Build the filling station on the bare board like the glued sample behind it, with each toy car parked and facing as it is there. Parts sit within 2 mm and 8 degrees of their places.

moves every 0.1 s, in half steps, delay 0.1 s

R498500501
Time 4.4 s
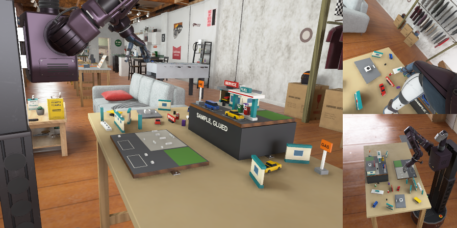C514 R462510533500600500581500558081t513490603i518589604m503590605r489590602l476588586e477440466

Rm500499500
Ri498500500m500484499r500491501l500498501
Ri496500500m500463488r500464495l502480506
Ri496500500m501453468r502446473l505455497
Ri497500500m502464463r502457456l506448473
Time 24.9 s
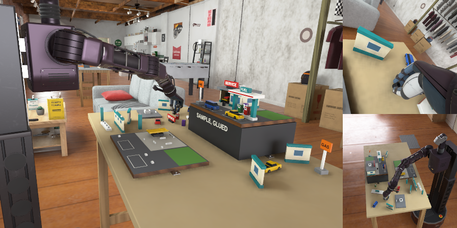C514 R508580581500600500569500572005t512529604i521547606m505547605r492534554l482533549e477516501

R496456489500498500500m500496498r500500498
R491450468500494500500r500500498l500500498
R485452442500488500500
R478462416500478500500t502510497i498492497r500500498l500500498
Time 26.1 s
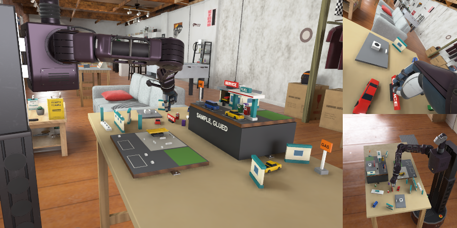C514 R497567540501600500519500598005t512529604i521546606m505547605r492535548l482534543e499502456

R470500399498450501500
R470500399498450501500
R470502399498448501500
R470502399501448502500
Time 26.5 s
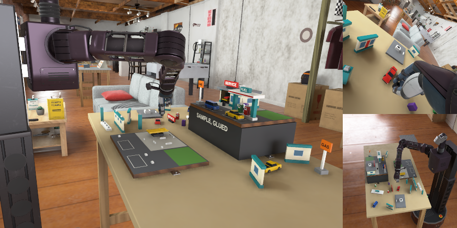C514 R491567520501600501486500599005t512529605i521546606m505547605r491535547l482535543e498498439

R470500399501448502500
R472500399498450501500
R472500399498450501500
R470502399498448501500
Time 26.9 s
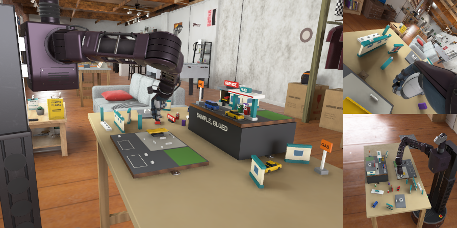C514 R486567501500600501454500589005t512529605i521546606m505547605r491535547l482535543e494500422

R471502401500448500500
R471504401500450500500
R474504402500458500500i497490496m500496499r500501499
R473508405498468501500
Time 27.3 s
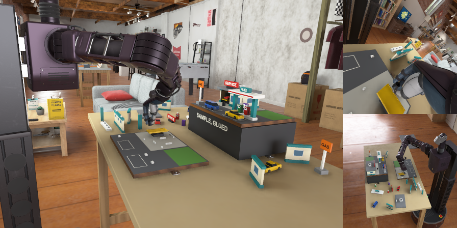C514 R481568482500600501428499569005t512529605i521546606m505547605r491535547l482535543e487502408

R478514425498478501500
R487522457
R496524484
R499518498
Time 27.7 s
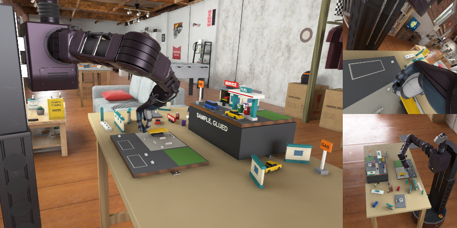C514 R477571469500600501420499560005t512529605i521546606m505547605r491536547l482535543e480502399

R501512502
R498506501
R497504499
R497502499
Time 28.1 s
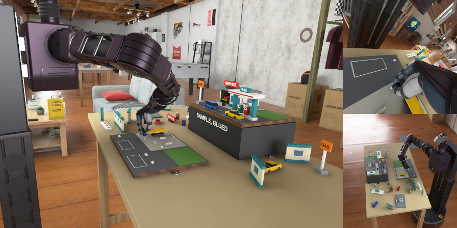C514 R477573469500600501420499560005t512529605i521546606m505547605r491536547l482535543e481503400

R498502501
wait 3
R498500501
Rt504513496m500495498r500501500l500501500
hold
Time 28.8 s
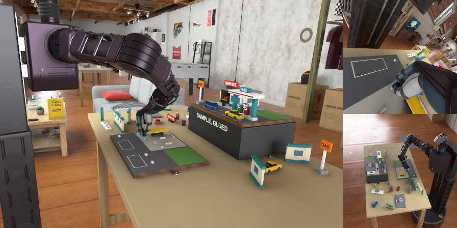C514 R477573469500600501420499560005t512529605i521546606m505547605r491536547l482535543e481503400

hold
hold
hold
R499500503
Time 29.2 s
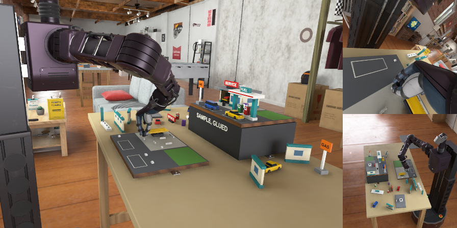C514 R477574469500600501420499560005t513529605i521546606m506546605r491536547l482536543e481503400

hold
hold
hold
R499502503499500503500
R500504504498500508500
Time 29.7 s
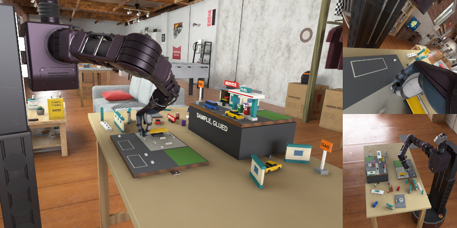C514 R477574469500600501420499560005t513529605i521546606m506546605r491536547l482536543e481503400

R501508506497500511500
R502510503
R499510503
R498508501
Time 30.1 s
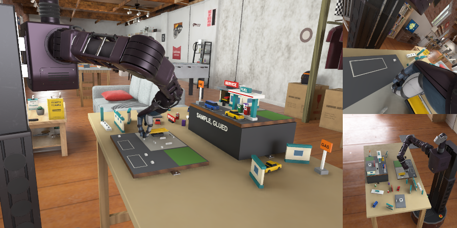C514 R477575470494600499420496560005t513529605i521546606m506546605r491536547l482536543e483504402

R498506501
R498504501
R498504501
R498506501
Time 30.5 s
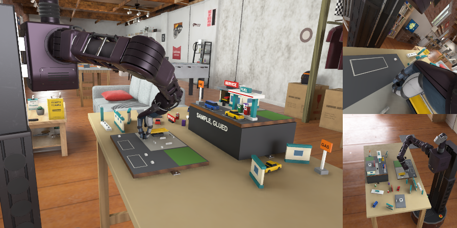C514 R477576469494600499420496560005t513529605i521546606m506546605r491536547l482536543e483504402

R498508501
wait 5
Rt501507498i498495498m500498499
Rt500501500i500499500m500499500
Rt500498500i500502500m500502500
Rt500496500i500504500m500504500
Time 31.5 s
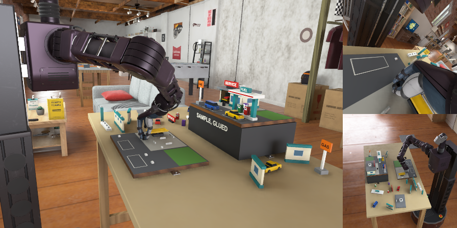C514 R477577469495600500420496560006t513528605i521547606m506546605r491536547l482536543e483505403

Rt500491499i500513499m500512499r500500501l500500501
Ri499513499m500511500r500498505l501497503
Rt500497500i499507499m500507500r500499503l500499503
Rr500498505l501498504
